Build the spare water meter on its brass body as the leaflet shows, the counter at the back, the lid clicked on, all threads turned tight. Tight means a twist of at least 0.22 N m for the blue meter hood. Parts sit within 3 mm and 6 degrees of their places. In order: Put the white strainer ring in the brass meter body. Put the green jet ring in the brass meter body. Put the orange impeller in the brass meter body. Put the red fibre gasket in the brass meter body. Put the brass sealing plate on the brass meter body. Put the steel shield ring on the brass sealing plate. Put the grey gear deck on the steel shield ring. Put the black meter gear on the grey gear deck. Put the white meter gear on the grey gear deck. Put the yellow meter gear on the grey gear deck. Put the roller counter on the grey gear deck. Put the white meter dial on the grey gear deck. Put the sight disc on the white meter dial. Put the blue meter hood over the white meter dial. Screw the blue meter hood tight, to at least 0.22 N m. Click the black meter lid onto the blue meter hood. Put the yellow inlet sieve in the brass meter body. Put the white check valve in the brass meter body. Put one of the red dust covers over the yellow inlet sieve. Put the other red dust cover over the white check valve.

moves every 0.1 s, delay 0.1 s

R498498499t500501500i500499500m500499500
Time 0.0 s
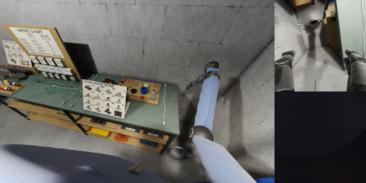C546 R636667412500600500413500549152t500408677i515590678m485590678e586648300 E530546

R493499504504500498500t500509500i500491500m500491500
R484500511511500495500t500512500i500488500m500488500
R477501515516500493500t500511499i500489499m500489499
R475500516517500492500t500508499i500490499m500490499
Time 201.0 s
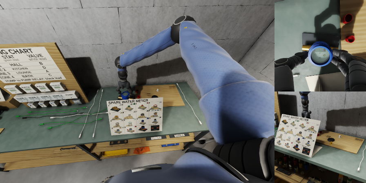C547 R466684414500600500594500467071t500452676i515546678m485545678e553538387 E484546

R500498499500550500500e511522502
R500498499500551500500
R500498499500551500500e509518501
R501498499500551500500
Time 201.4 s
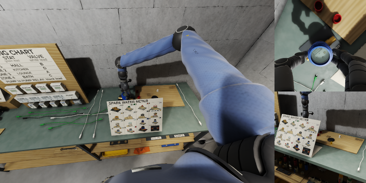C547 R466685414500600500546500411071t500451676i515545678m485545678e558548387 E484546

R501498499500550500500
R501498499500550500500
R501498498500551500500
R501498498500551500500e504517500
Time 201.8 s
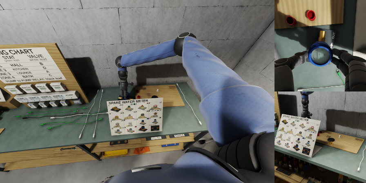C547 R466685414500600500473500404071t500452676i515545678m485545678e562556387 E484546

R501498498500551500500
R501498498500550500500e504514499
R501498498500550500500
R501498498499550500500
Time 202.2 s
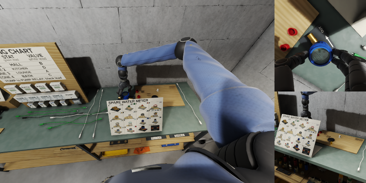C547 R466684414500600500415500448071t500452676i515546678m485546678e564561386 E484546

R500498498499551500500
R500498497500551499500e502515498
R500498497500550500500
R499498498500550500500
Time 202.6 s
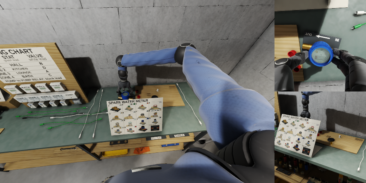C547 R466684414500600500401500511071t500453676i515547678m485547678e565567386 E484546

R500498498500550500500e499514499
R499498498500549500500
R499498498500548500500
R500498499500548500500e501512498
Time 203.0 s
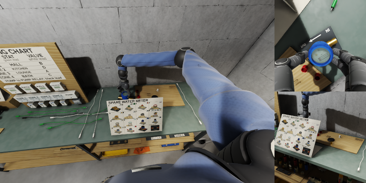C547 R466684414500600500441500581071t500453676i515547678m485547678e566574385 E484546

R499498499500545500500e498501500
R499498499500538500500e495483503
R499498499500527500500e496479503
R500497499500513500500
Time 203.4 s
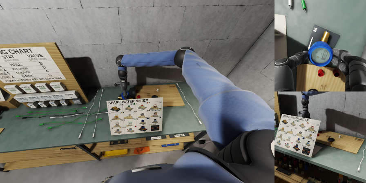C547 R466684414500600500489500599071t500452676i515546678m485546678e566572386 E484546

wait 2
Rt500509499i500493499m500492499
Rt500503500i500497500m500497500
Rt500499500i500501500m500501500
Rt500498500i500502500m500502500
Rt500497500i500503500m500503500
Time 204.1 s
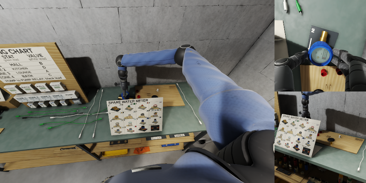C547 R466684414500600500496500600074t500451676i515547678m485547678e566569386 E484546

Rt500496500i500504500m500504500
Rt500496500i500505500m500505500
hold
Ri500502500
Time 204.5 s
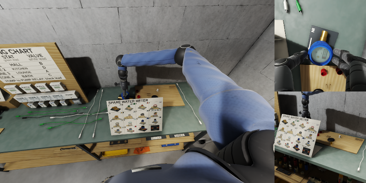C547 R466684414500600500495500600083t500447676i515552678m485551678e565569386 E484546

hold
R499499498500499500500e497496501
R499499498500489500500e495483502
R499498499500476500500e494478502
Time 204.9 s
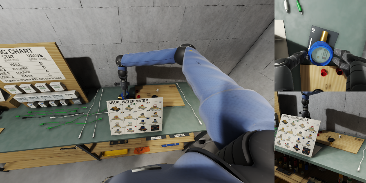C547 R466684414500600500489500599084t500446676i515553678m485553678e564565386 E484546

R499498499500463500500
R500499498500454500500e493486502
R500499499500451500500
R499498499501450500500
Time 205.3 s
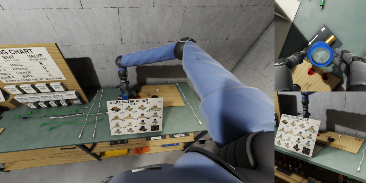C547 R466685414500600500433500574085t500446676i515553678m485553678e562558387 E484546

R499498499501450500500e494485502
R500498499500450500500
R500498499500451500500
R500498498500454500500
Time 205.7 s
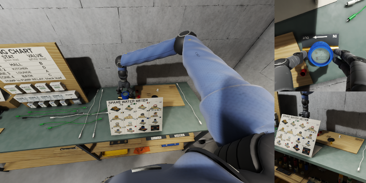C547 R466684414500600500400500509085t500446676i515553678m485553678e560551387 E484546

R499498499501456500500
R499499499501455499500
R499499498500452499500
R499498499500450500500e491486500
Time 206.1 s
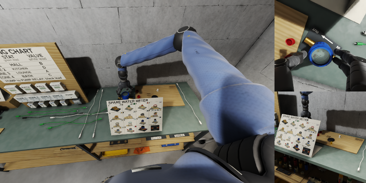C547 R466684414500600500417500444085t500446676i515553678m485553678e557546387 E484546

R500498499500450500500
R499498499500450500500e487483499
R499499499500449500500
R499498499501448500500e485482498
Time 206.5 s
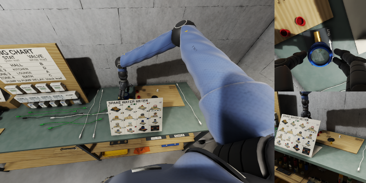C547 R466684414500600499478499402085t500446676i515553678m485553678e553538387 E484546

R499498499501447500500
R499498498500447500500e483481497
R499498499500447500500
R499498499501447500500
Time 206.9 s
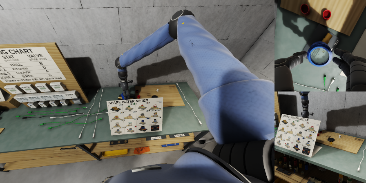C547 R466684414500600500554500416085t500446676i515553678m485553678e546528385 E484546

R500499498501448500500e481484496
R499498499500448500500
R499498499500447500500e476482494
R499498499500447500500
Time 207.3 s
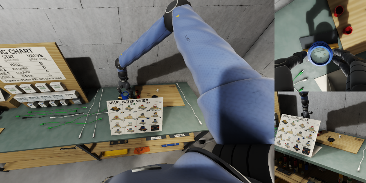C547 R466684414500600500595500469085t500446676i515553678m485553678e540522384 E484546

R499499498500449500500e482489495
R500499498501451500500e491497498
R500498499501452500500e497501500
R500498499500452500500e500503501
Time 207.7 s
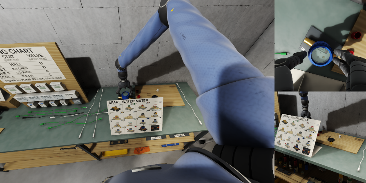C547 R466684414500600500591500542085t500446676i515553678m485553678e533515381 E484546

R499499498500455500500e502506502
R499499498500461500500e511514505
R499498499500470500500t500506500i500494500m500494500e517519507
R500499499500484500500t500512500i500488500m500488500
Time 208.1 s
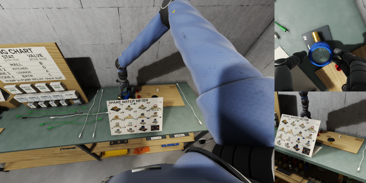C547 R466684414500600500549500587084t500446676i515553678m485553678e535517382 E484546

Rt500512500i500488500m500488500
Rt500501500i500500499m500500499
Rt500504499i500498499m500498499
Rt500508499i500494499m500494499
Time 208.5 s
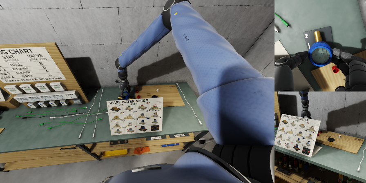C547 R466684414500600500541500591074t500452677i515548678m485548678e538519383 E484546

R499498499501504500500t500510498i500491499m500492499e505511503
R499498499501515500500t500511499i500489499m500490499e512517505
R500498499500529500500m500490499
R500498500500541500500
